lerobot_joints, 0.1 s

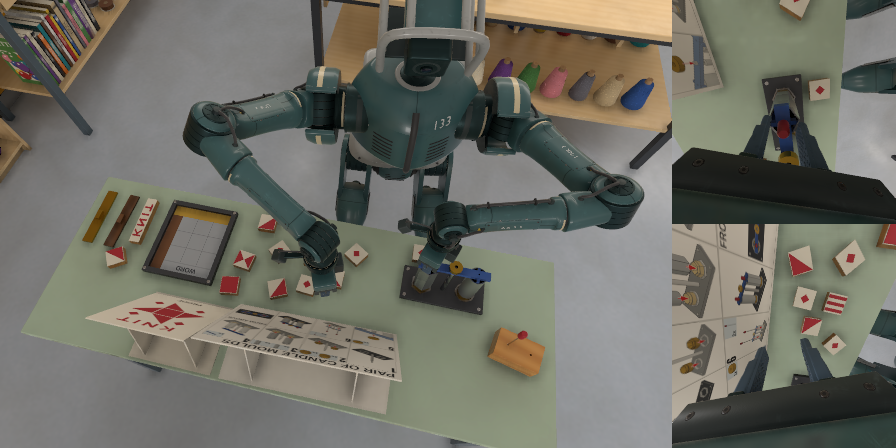R joints 127 37 -126 105 -64 73 130, 443 -177 973, 0 0 -100, -97 -26 0, 46. L joints 107 30 -100 117 102 -82 147, 363 74 948, 0 0 -100, -89 46 0, 35. Torso joints 340. Base. Camera 774 -107 1890, -46 -5 -88, -9 100 -1
{"right_j1.pos": 127.2, "right_j2.pos": 37.1, "right_j3.pos": -125.8, "right_j4.pos": 105.3, "right_j5.pos": -64.3, "right_j6.pos": 73.1, "right_j7.pos": 130.1, "right_grip.pos": 41, "left_j1.pos": 107.0, "left_j2.pos": 30.3, "left_j3.pos": -100.0, "left_j4.pos": 117.3, "left_j5.pos": 102.5, "left_j6.pos": -82.4, "left_j7.pos": 147.2, "left_grip.pos": 32, "t1.pos": 339.7, "forward.pos": 0.0, "left.pos": 0.0, "turn_left.pos": 0.0}

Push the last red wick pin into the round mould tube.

{"right_j1.pos": 127.2, "right_j2.pos": 37.1, "right_j3.pos": -125.8, "right_j4.pos": 105.4, "right_j5.pos": -64.3, "right_j6.pos": 73.1, "right_j7.pos": 130.2, "right_grip.pos": 41, "left_j1.pos": 107.7, "left_j2.pos": 30.5, "left_j3.pos": -99.3, "left_j4.pos": 117.0, "left_j5.pos": 103.5, "left_j6.pos": -83.2, "left_j7.pos": 146.8, "left_grip.pos": 32, "t1.pos": 339.8, "forward.pos": 0.0, "left.pos": -0.1, "turn_left.pos": 0.0}
